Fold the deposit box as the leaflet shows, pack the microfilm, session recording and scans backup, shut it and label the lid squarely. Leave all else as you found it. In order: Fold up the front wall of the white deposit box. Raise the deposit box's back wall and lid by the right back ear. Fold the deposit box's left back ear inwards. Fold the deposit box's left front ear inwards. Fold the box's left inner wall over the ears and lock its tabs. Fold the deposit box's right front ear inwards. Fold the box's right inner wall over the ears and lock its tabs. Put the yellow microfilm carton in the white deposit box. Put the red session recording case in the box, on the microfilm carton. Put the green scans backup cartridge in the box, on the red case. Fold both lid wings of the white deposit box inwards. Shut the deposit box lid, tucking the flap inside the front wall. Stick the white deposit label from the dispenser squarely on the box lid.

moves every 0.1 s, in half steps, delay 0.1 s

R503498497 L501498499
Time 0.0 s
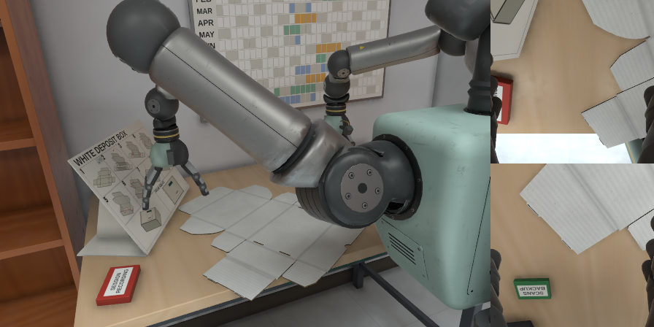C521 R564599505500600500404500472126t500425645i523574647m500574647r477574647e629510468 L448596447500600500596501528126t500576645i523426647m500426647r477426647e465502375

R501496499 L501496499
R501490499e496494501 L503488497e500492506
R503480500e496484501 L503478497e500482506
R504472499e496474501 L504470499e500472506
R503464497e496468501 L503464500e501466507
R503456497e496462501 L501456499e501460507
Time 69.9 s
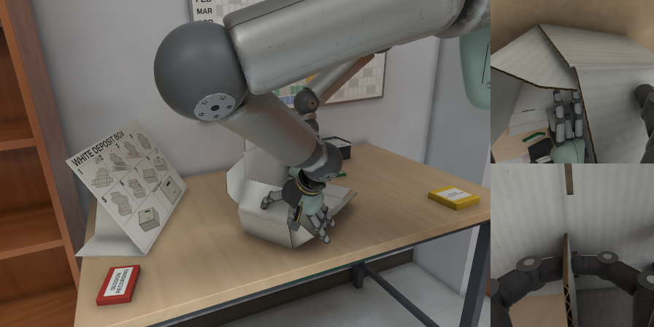C521 R537629496495600498440496420000t500489627i523581643m500505629r477580644e595509513 L520609435480581556412461526123t500563647i523402633m500422642r477400632e486512342

L483508523502500514500t500477500i500507505m500557502r500506505
L476512524502500517500t500482497i500506505m500549497r500506505
L494506517501502513500i500504502m500519495
L501500513500504508500t500497499i500499499m500495500r500500499
L499498514501504507500t500502500i500496497m500488498r500496497
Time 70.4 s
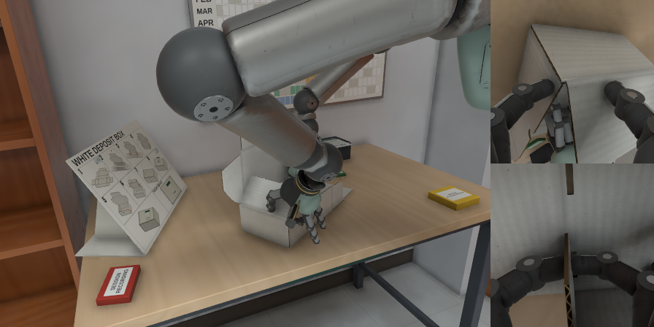C521 R537629497495600498439496421000t500489627i523582643m500505629r477580644e595509514 L518610438475579556416454528044t500538648i523411640m500476646r477408638e486513346

L499498514500504506500t500505501i500495497m500488499
L501500513498504504500t500499500i500495497m500495495
L498498513500506506500t500497499i500496497m500501493
L498498513500506506500t500495498m500504492
L500498511498504504500t500499500m500502497
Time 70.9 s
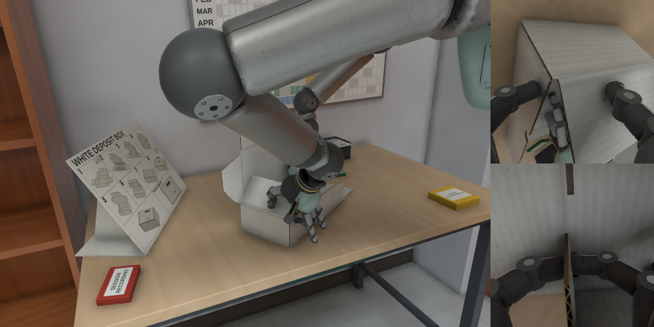C521 R537629497495600499439496421000t500489627i523582643m500505629r477580644e595509514 L518609440473578556420449532054t500538648i523407637m500466640r477404635e486514349

L501498513498504504500m500502499
L500498511498504504500
L500498508m500503500
Lt500501500m500504500
Lt500502501m500504501
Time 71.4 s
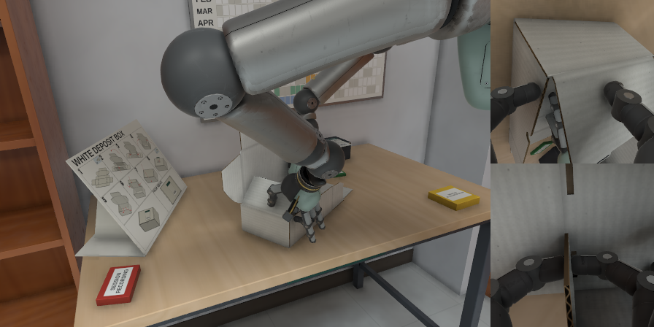C521 R537629497495600499439496421000t500489627i523582643m500505629r477580644e595509513 L518609441471578556422447534055t500538648i523407637m500466639r477404635e486514351

Lt500503501m500505501
Lt500504501
hold
Lt500503501
hold
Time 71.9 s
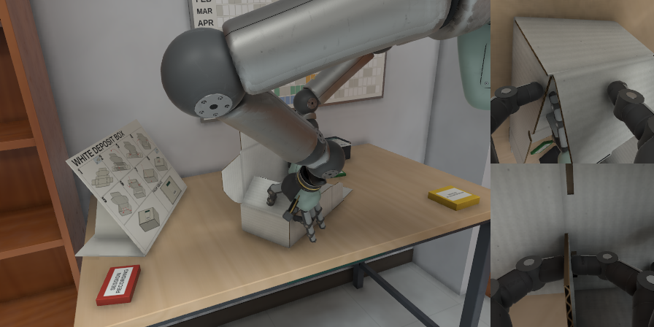C521 R537629497495600499439496421000t500489627i523582643m500505629r477580644e595509513 L518608441472578556422447534057t500542648i523407637m500468640r477404635e486514351

hold
hold
hold
hold
hold
hold
hold
Lt500499500
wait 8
Lm500502500
hold
Lt500496500m500504498
L497504511494508500500t500498500
L492508521482518501500t500495500m500505496
L493510525472524502500t500497500m500504498
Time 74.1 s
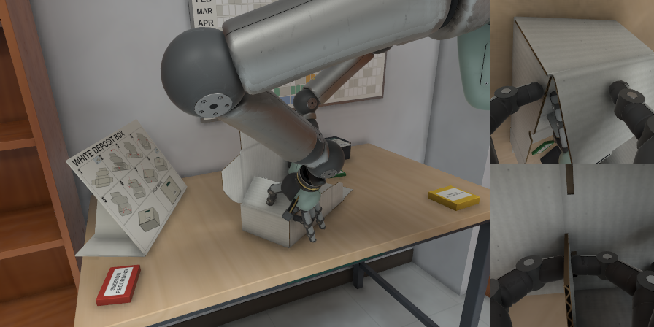C521 R537629497495600499439496421000t500489627i523582643m500505629r477580644e595509513 L518609442473579556423448537057t500543649i523407637m500468639r477404635e486513352

L495512527469524501500
L497516527469524501500t500498500
L498516524467520500500t500497500m500509498
L496518520465514497500m500509499
L495522515462504494500t500496499m500512498
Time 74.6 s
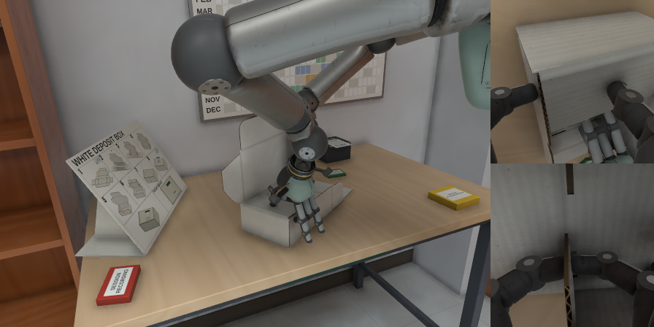C521 R537629497495600499439496421000t500489627i523582643m500505628r477580644e595509513 L519611446482591537435461565060t500542649i523407637m500464637r477404635e487509368

L494526514461498493500t500497500m500512500
L491526514461496490500m500513500
L488522511461490493500m500514500
L484516506466480499500t500500501m500514502
L481514503469474504500t500498500m500517499e544504571
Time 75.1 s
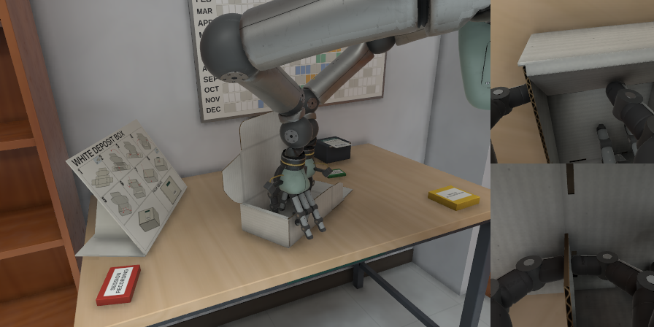C521 R537629497495600499439496421000t500489627i523582643m500505628r477580644e595509513 L519616448489599504433490574060t500541649i523407637m500463637r477404635e494509390

L480512499470472506500t500501500m500518501e548494576
L480510499471470507500t500499500m500520498e552484574
L478508496474468510500t500502500m500520500e555484572
L480506493483478511500t500500501m500521496e539490546
L483506491492494510500t500501500m500520499e518494519
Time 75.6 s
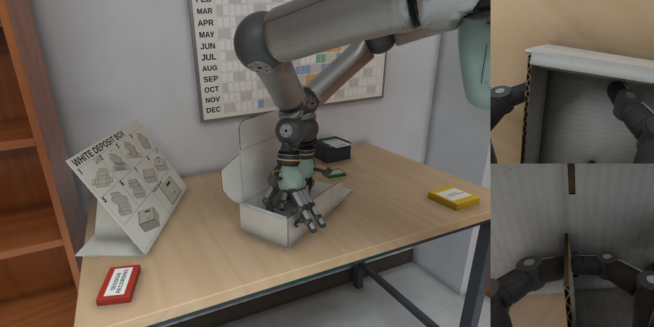C521 R537629497495600499439496421000t500489626i523583643m500505628r477581644e595509513 L517618447488596475418504557061t500542649i523407637m500463641r477404635e507507409

L488506487500508508500m500521495
L488506484502514509500m500518498
R510526496506494492500 L489504483502516509500m500516495
L489504483504518507500t500503501m500510502
L485504481503524506500t500505501m500504508
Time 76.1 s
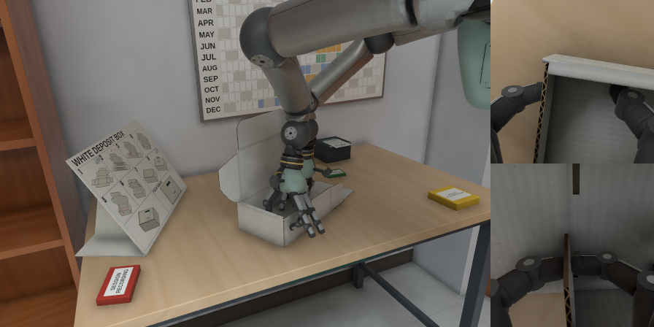C521 R537629497495600499439497421000t500489626i523584642m500505628r477582644e595509513 L516619444480595475422500562053t500544649i523407637m500473640r477404635e508505411

L478502479501530504500t500507502m500497510
L477500481501536501500t500505501m500492508
L478500482501536499500t500502501m500492503
L479500486501532501500t500494499m500500497
L478502491500526503500t500497499m500497497
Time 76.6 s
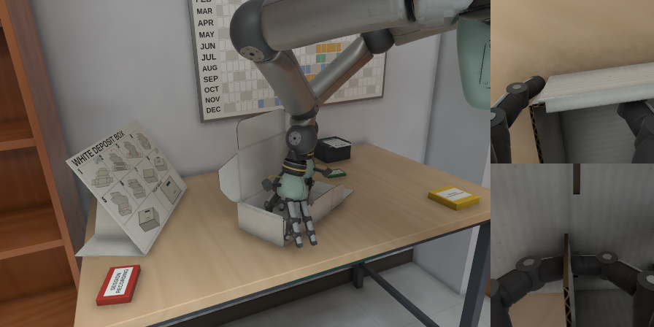C521 R537629497495600499439497421000t500489626i523584642m500505628r477582643e595509513 L513620441472595485444496583064t500548651i523407637m500467651r477404635e504502407

L478502493501522504500t500497499m500496497e488500484
L478502493501518504500t500501500m500494500e487504482
L480502493501512504500m500496500e488506484
Lt500503500
hold
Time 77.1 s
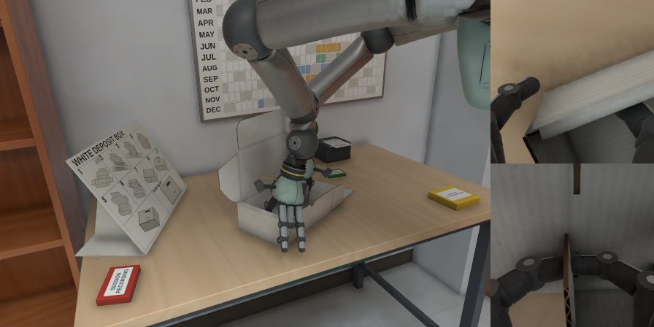C521 R537629497495600499439497421000t500489626i523584642m500505628r477582643e595509513 L510620440467594493463494593064t500545650i523407637m500463648r477404635e501502403

hold
L489500497499498501500t500501500m500501498
L483500496500506503500m500502497
L480502496503514503500t500496499m500505493e488506481
L480502496503516503500e484514474
L479502498501516504500t500509496i500490492m500489502r500494494e484520471
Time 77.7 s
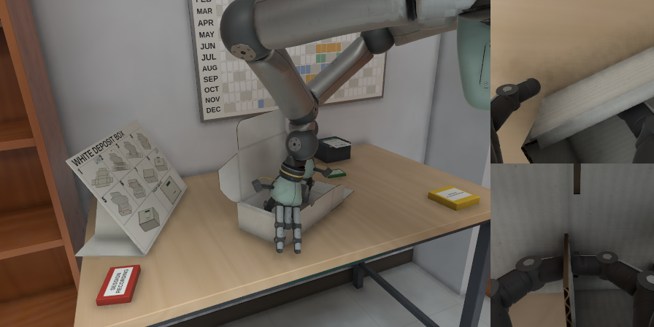C521 R537629497495600499439497421000t500489626i523584642m500505628r477582643e595509513 L508621441466594496470493595062t500545650i523407637m500465645r477404635e500502402

L479502498500518506500t500505496r500495496
L482502501500516506500t500506496m500496499r500494495
L486504502498516504500t500497498i500498498m500510496r500499499e493510487
L486504505498516504500t500489498i500503502m500520493r500503502e491516481
L487506504500516503500t500480498i500506505m500527492r500506505e492508485
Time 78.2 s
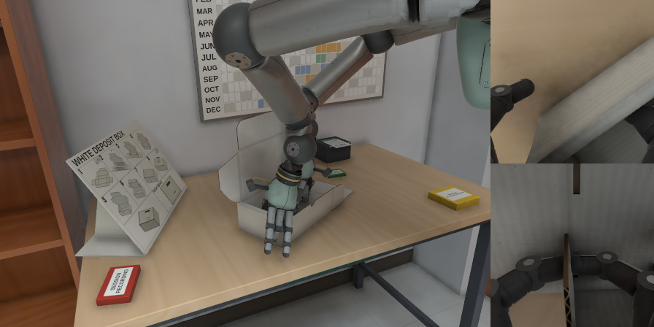C521 R537629497495600499439497421000t500489626i523584642m500505628r477582643e595509513 L505621442462593503487492599070t500549645i523398630m500461643r477398630e497505397

L488506505500518503500t500479498i500506505m500524492r500506505e496502493
L487508504498518504500t500481497i500506505m500517494r500506505e497504494
L486510502498518504500t500484497i500505504r500505504e496508490
L484512501498516504500t500491497i500501501m500497500r500501500e495510488
L483514499498516504500t500492492i500495496m500489498r500495495e495514486
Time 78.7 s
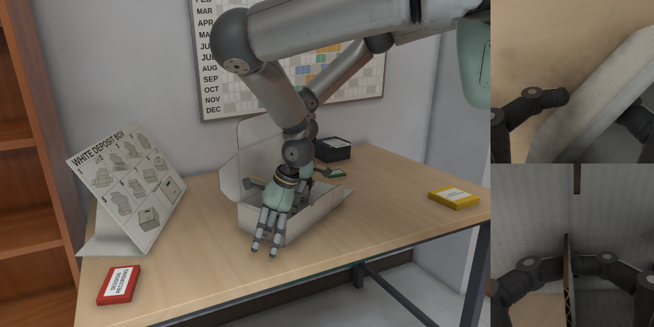C521 R537629497495600499439497421000t500489626i523584642m500505628r477582643e595509513 L502622445460591509505492600024t500533644i523406637m500491634r477406637e496506395

L482516501498516504500t500499487i500493495m500481497r500491493e496514487
L480514502497518506500t500497488i500496496m500487497r500491493e496512487
L481510503494520505500t500502490i500496496m500489499e498510491
L486504505494520505500t500502498i500495496m500503499e497504494
L488500508494522505500t500503506i500498499m500511496r500501500e499504496
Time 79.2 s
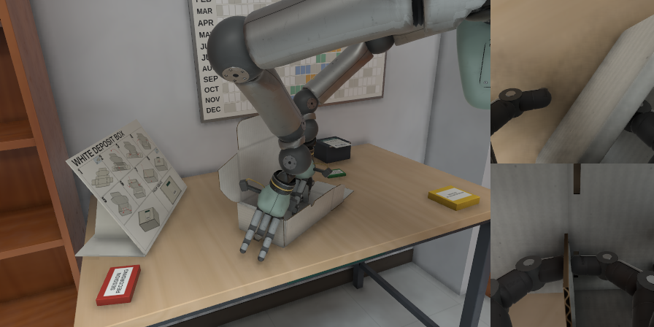C521 R537629497495600499439497421000t500489626i523584642m500505628r477582643e595509513 L499625446458590514522495597039t500531631i523401632m500474631r477398630e496509392

L492500510494522505500t500497508i500505504m500519493r500503503e499504496
L494502508493522504500t500490504i500506505m500521490r500506505e500500500
L495502510493522504500t500488500i500509507r500507506e501496504
L495502510494524505500t500489498i500505504m500508496r500507505e500500500
L495502510494524505500t500506501i500489491m500486509r500493494e499510493
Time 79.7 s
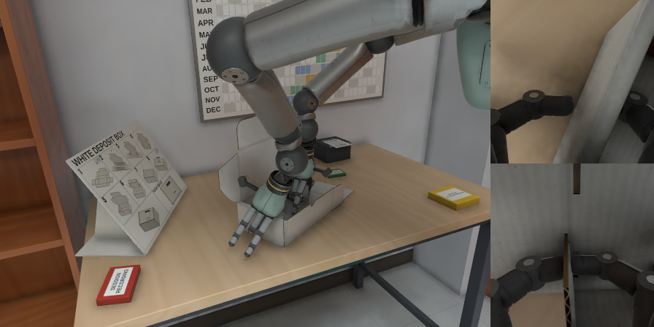C521 R537629497495600499439497421000t500489626i523584642m500505628r477582643e595509513 L497625449457589517542503591014t500527635i523407637m500496622r477404635e495509392

L495502510494522505500t500495493i500487490m500483510r500489491e500506497
L495502510494522505500t500492490m500486508r500488490e503502503
L497500508494520505500t500488489m500495502r500496496e500500500
L498500507496518504500t500491492r500498498e498508491
Lm500501500r500498498
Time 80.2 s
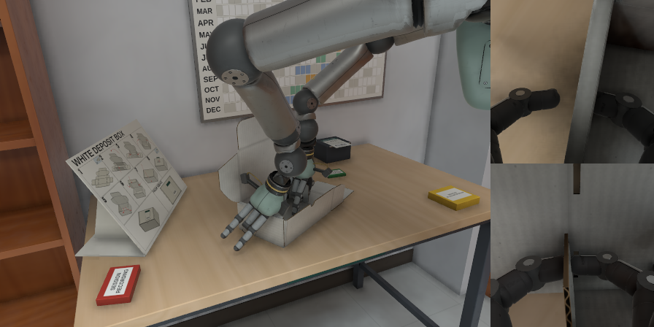C521 R537629497495600499439497421000t500489626i523584642m500505628r477582643e595509513 L496626452457588521560510579020t500520628i523399631m500482631r477399631e495510391

Lt500496498
L499498499500500500500r500496496
Lt500502502m500503500r500498498
Lt500503503m500505500
Lm500505500
Lt500502502m500505500r500497497
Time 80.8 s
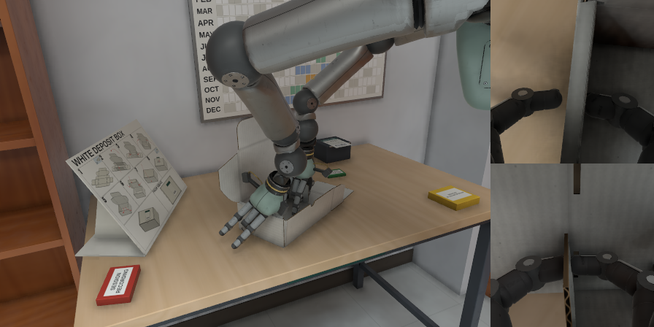C521 R537629497495600499439497421000t500489626i523584642m500505628r477582643e595509513 L496626452457587522563512576016t500518627i523399631m500485631r477400632e495511390

Lm500505500
Lm500505500
Lm500505500
Lm500505500
Lt500495499i500499499m500505497r500497498
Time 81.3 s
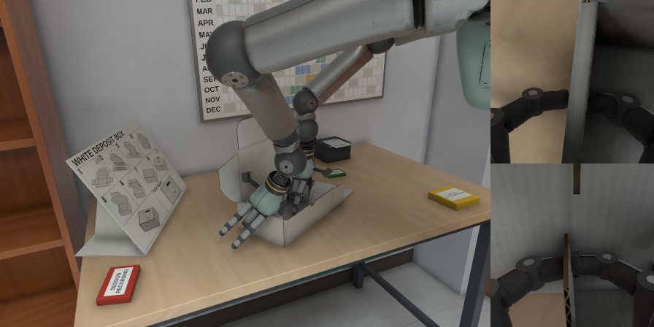C521 R537629497495600499439497421000t500489626i523584642m500505628r477582643e595509513 L496626452457588522563512576010t500521629i523399631m500492631r477401632e495511390

Lt500489495i500502502m500511491r500500499
Lt500484492i500505504m500518485r500503503
L500500500t500485492i500507506m500519485r500506505
Lt500484492i500507506m500521485r500506505
Li500506505r500506505
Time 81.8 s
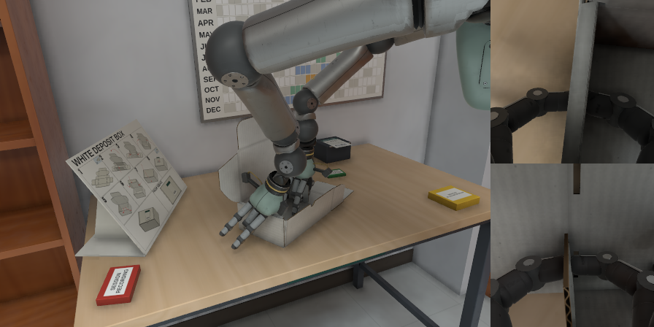C521 R537629497495600499439497421000t500489626i523584642m500505628r477582643e595509513 L496626452457588522563512577004t500517628i523403634m500495629r477403634e495511390

Li500505504r500506504
Lt500485491r500505504
hold
R510524496 L499504499501500499500i500501501m500521483r500504502
R510520496 L500508500509500495500
